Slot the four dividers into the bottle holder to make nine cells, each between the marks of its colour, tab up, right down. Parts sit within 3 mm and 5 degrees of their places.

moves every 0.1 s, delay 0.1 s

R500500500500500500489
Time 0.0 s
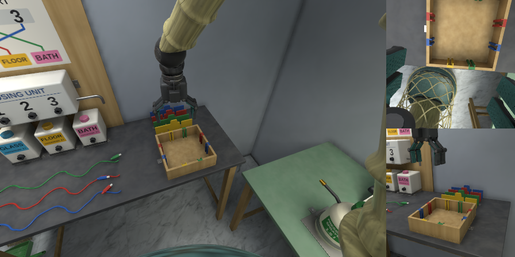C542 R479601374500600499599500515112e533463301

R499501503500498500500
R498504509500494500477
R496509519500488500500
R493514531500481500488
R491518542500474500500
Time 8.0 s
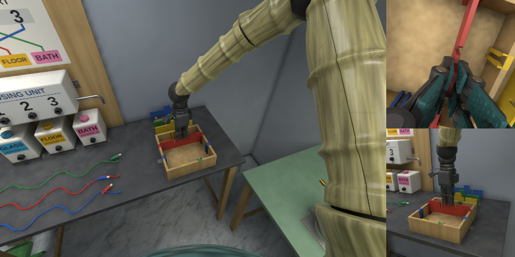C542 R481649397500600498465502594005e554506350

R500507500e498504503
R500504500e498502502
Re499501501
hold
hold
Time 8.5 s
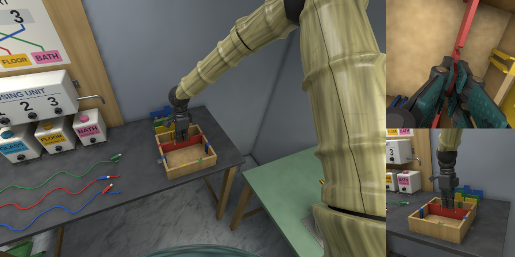C542 R481652397500600498465502594005e553508352

R500501500500500500525
hold
hold
hold
hold
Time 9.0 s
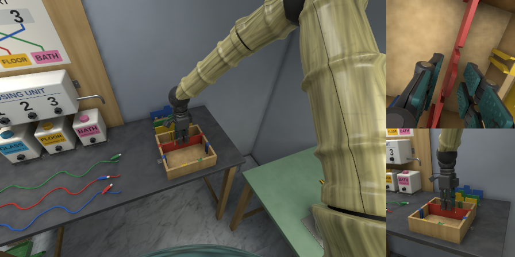C542 R481653397500600498465502593031e553508352

hold
R499492499
R499483500
R499474501
R498471504
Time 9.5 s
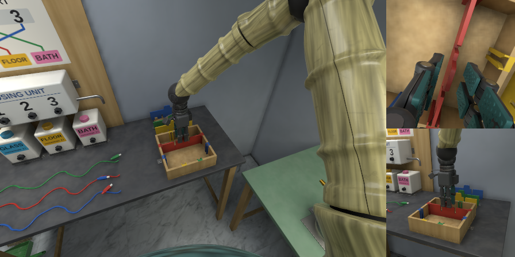C542 R481649397500600498465502594031e554506351

R494475515
R489483528e499508505
R483492543e490520514
R479500553e482529519
R479505551501500500500e479531519
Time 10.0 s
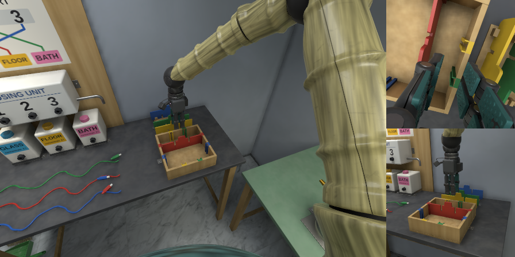C542 R475638412500600498465502593031e554507351

R483508541e481528515
R489507526
R495505514
R498503506
hold
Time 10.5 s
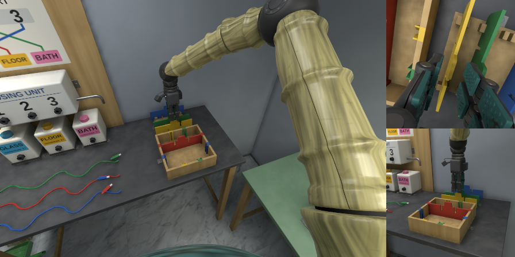C542 R469641428500600498465502594031e546520359

hold
hold
R500505500
R500511500
R500520500
R500524500500500499494
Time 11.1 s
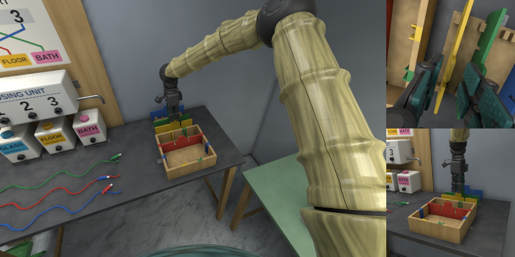C542 R469644428500600499465501594031e545522359

R500520500
R500513500
R501507499
hold
hold
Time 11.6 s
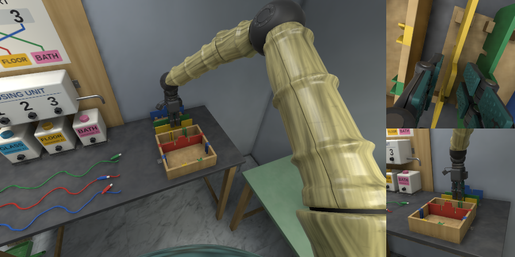C542 R469653428501600499465502594031e542526361

R500499500500500500473
hold
hold
hold
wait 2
R499497500
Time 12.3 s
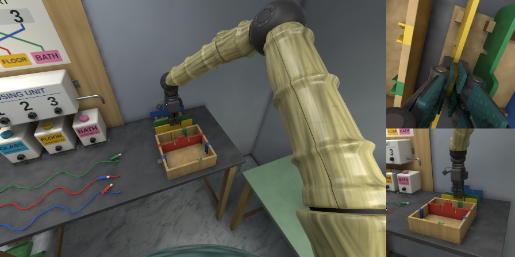C542 R469653428501600499465502594005e543526361

R499493500
R500485499
R500478499
R500468499e509485493
R500461499500501500500
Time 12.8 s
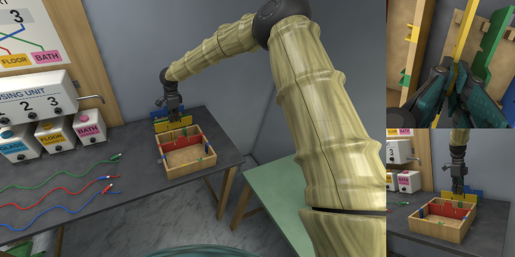C542 R469645428501600499465501593005e543523360

R501461497500504500500
R501465492500508500500
R502474484500515500500
R503483477500523500500
R504492472499529500500
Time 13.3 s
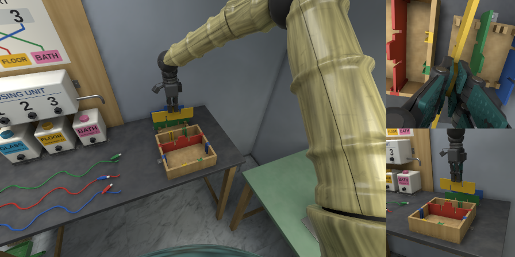C542 R470628423500600500482500598005e547510353

R504497469499533500500e493473482
R505500468500534499500e490473480
R505499467500534500500e487472478
R505499466499534500500e484473476
R505499467499534500500e482474475
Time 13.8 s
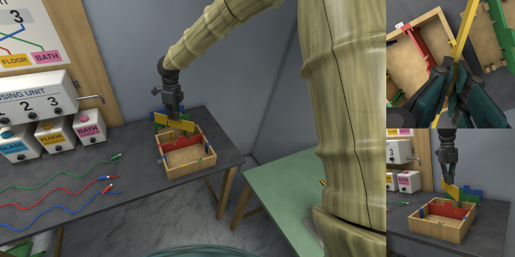C542 R473627406500600500543500590005e542495342

R505500467500535500500e479475474
R505500468500534499500e478476473
R505502471500530499500
R504505475500526500500
R503512482500519500500
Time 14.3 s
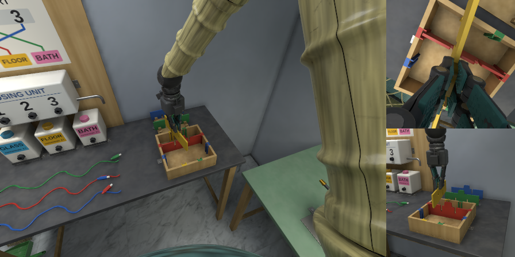C542 R475627391501600500585499553005e531481328

R501517489500511500500
R500516496499505500500
R500511499
R500505500
R500501499
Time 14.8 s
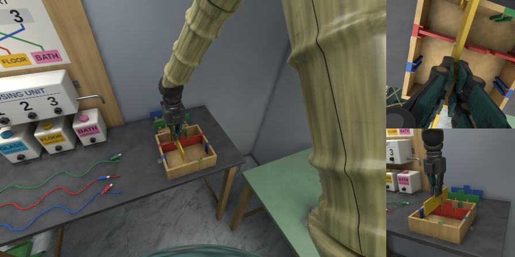C542 R476634385501600499594500535005e524482327

hold
hold
R500502500498500499500
R500505499496500498500
R499509499
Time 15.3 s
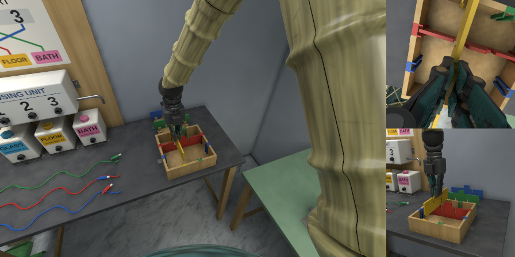C542 R476635385502600497594499535005e524482328

R499511501498500499500
R499510502
R499509502
R500509500502500501500
R501510498504500502500
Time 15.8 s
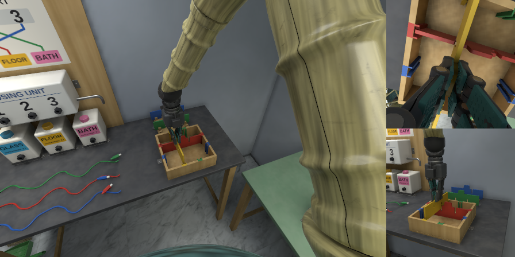C542 R476641385503600495594499535005e522487331

R501511497
R500513499502500501500
R500515500
R500515499
R500513499
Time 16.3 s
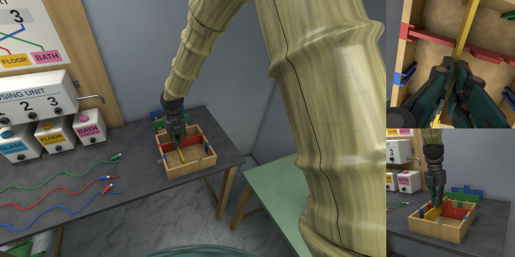C542 R476648385501600499594500535005e519489333

R500510500
R500507500
R500505500
hold
hold
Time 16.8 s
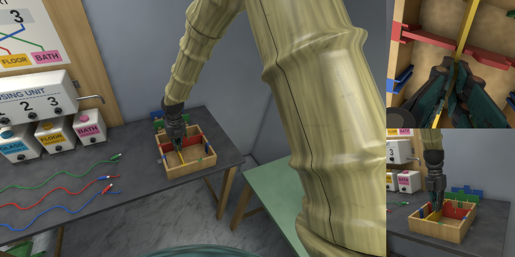C542 R476652385501600499594500535005e517492335

R500500500
hold
hold
hold
R500500500500500500525
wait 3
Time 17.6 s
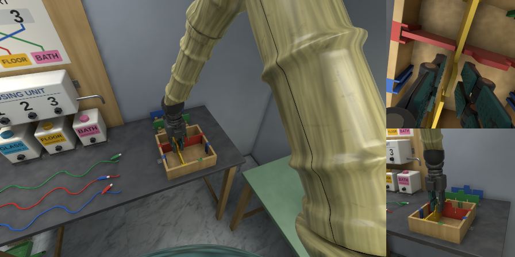C542 R476652385501600499594500535031e518492335

hold
hold
R500492499
R499484500
R499476501500499500500
R499472504500497500500
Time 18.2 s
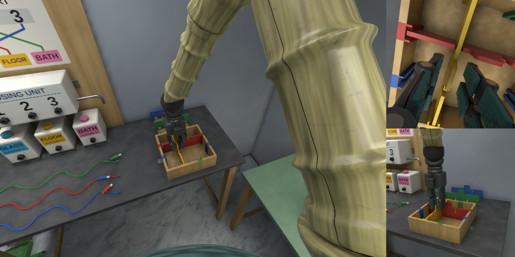C542 R476649385501600499594500535031e519490334

R497475514500492500500
R494481525500486499500
R490491539500478499500
R487497549500472500500
R486500554500469500500
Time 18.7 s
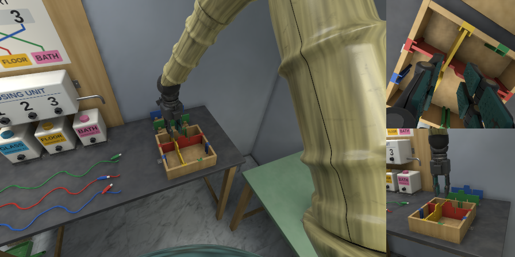C542 R473638398502600499580499559031e526489335

R486500556500467500500
R485500556500467501500
R485501556500467501500
R486501557501467500500e504548529
R486500557501467501500e499550526
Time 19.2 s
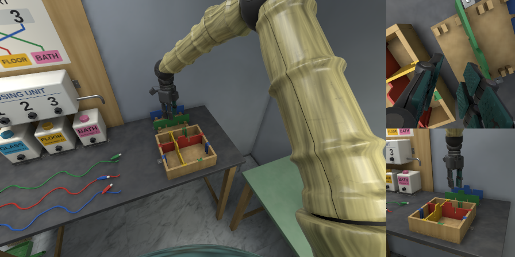C542 R465638425501600498537502593031e532511353

R485501556501467501500e490551522
R485503554501468501500e483554519
R487506547501472501500e480552515
R489509538502478501500e480546511
R492508524502486500500
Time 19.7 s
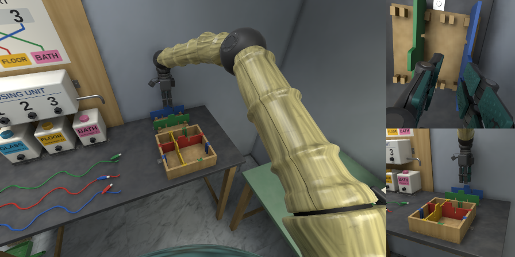C542 R458639456500600498475502597031e527540364

R495505511501492500500
R497502503
R499500501
hold
R500500500501500500500
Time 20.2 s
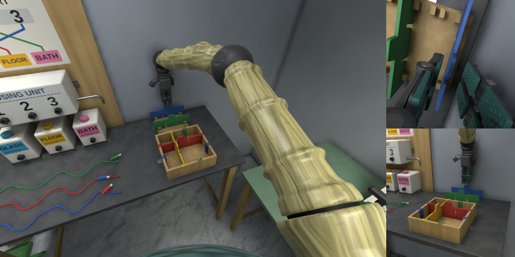C542 R456642461500600498465502594031e522550366

hold
hold
R499505500
R499512500
R499520499
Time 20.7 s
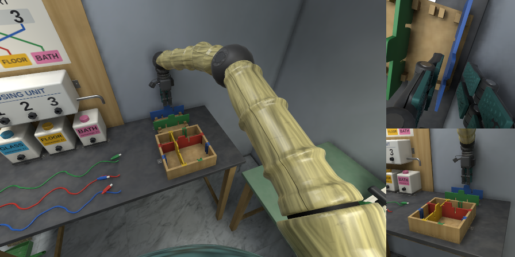C542 R456643462500600499465501594031e522550366

R500524500500500500494
R500521500
R500513500
R499506499
hold
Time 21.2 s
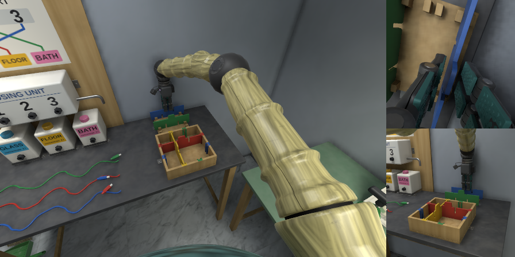C542 R456653461500600499465501594025e521556367

hold
R500500500500500500475
hold
R500499500
R500499500
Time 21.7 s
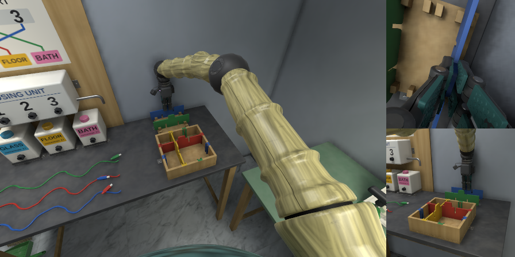C542 R456653461500600499465501594006e520556367

hold
hold
R500497500
R500493500
R500485500
R500478499
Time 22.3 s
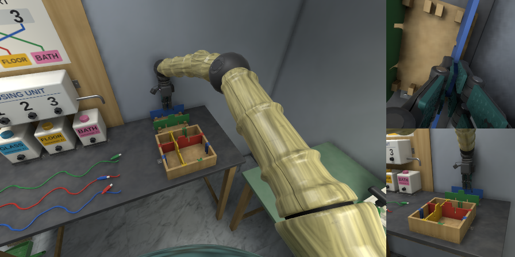C542 R456651461500600499465501594005e521556367

R500468499
R500461498
R502460493
R505464485
R511474471e530457491
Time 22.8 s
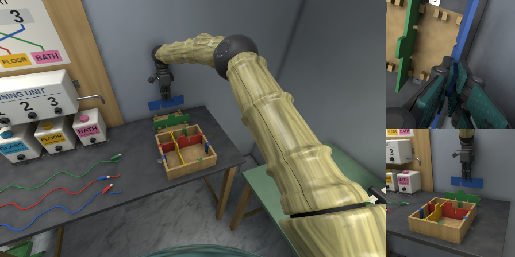C542 R457633459500600500465501594005e523544365

R516483458e538452488
R521491446e541450485
R523496440e540452481
R524500437e537457480
R524500436e533461478
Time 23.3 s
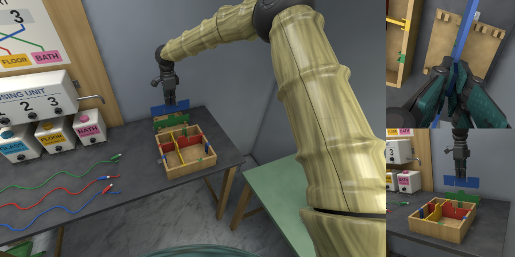C542 R467627434500600501465500594005e542518357

R524500437e530464477
R524500437
R524500437
R524501438
R521503443e518476478
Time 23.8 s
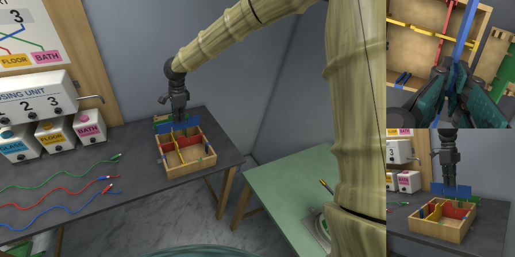C542 R480627400500600500465500594005e557497344

R518506452e514483483
R513513466
R508518479
R503517491
R500511497
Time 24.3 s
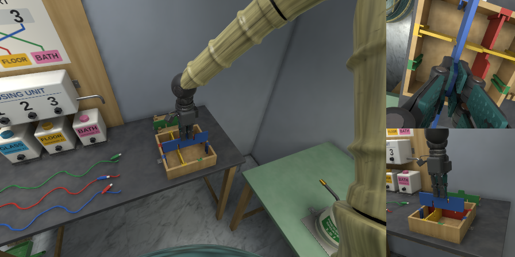C542 R488632380501600499465501594005e562489336

R500505500
hold
R500500500
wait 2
R500502500501500498500
R500505500502500497500
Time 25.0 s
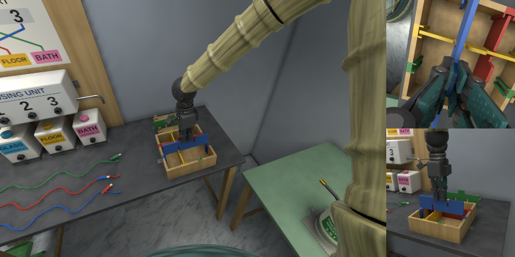C542 R488634380501600499465501594005e560490337

R499509500501500497500
R499511499501500498500
R499510499
R498508499
R499508500499500501500
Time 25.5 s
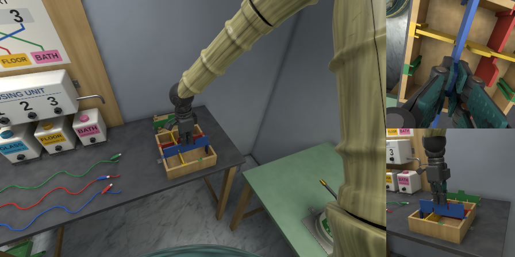C542 R488639380505600501465501594005e553490338

R501510501499500503500
R502513501499500504500
R502514500
R500514500
R499514500500500500500
